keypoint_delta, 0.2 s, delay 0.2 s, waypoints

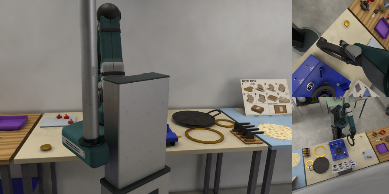R -202 380 1384, 60 80 6, -79 60 -9, 0, tips 58 99 78, 22 64 96, 5 54 87. Base. Camera 1464, 1 26 97, 100 -3 0

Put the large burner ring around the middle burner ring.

R520430509500500502500500502t500500500i500496497m500500498 B501500500
